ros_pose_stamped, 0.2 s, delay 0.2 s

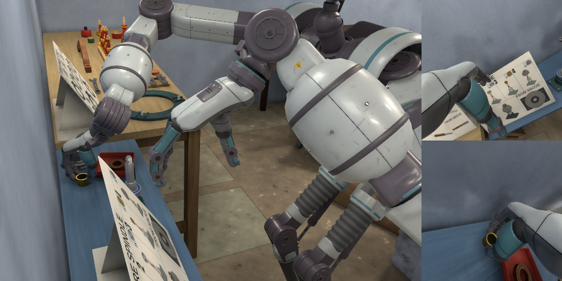R 804 -206 29, 0 -1 -100, 70 -72 1, 31, tips 22 32 153, 34 84 155, 9 83 155. L 628 297 333, 0 0 -100, -100 0 0, 119, tips 22 14 152, 30 -130 154, 6 -130 154. Base. Camera 841 833 703, -36 -80 -48, -92 39 4
right_pose: {position: {x: 0.8045, y: -0.2058, z: 0.0287}, orientation: {x: 0.927, y: 0.375, z: -0.001, w: 0.004}}
right_gripper: {position: 0.0314}
right_thumb: {thumb_x: 0.0219, thumb_y: 0.0318, thumb_z: 0.1531}
right_index: {index_x: 0.0336, index_y: 0.0836, index_z: 0.1545}
right_middle: {middle_x: 0.0091, middle_y: 0.0835, middle_z: 0.1546}
left_pose: {position: {x: 0.6279, y: 0.2974, z: 0.3334}, orientation: {x: -0.707, y: 0.707, z: 0.002, w: 0.001}}
left_gripper: {position: 0.1190}
left_thumb: {thumb_x: 0.0215, thumb_y: 0.0136, thumb_z: 0.1519}
left_index: {index_x: 0.0299, index_y: -0.1296, index_z: 0.1536}
left_middle: {middle_x: 0.0058, middle_y: -0.1301, middle_z: 0.1545}
base: {forward: 0.0000, left: 0.0000, turn_left: 0.000}

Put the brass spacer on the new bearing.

right_pose: {position: {x: 0.8044, y: -0.2057, z: 0.0302}, orientation: {x: 0.927, y: 0.375, z: 0.000, w: 0.004}}
right_gripper: {position: 0.0130}
right_thumb: {thumb_x: 0.0251, thumb_y: 0.0687, thumb_z: 0.1398}
right_index: {index_x: 0.0315, index_y: 0.0663, index_z: 0.1492}
right_middle: {middle_x: 0.0081, middle_y: 0.0665, middle_z: 0.1476}
left_pose: {position: {x: 0.6279, y: 0.2978, z: 0.3335}, orientation: {x: -0.707, y: 0.707, z: 0.002, w: 0.001}}
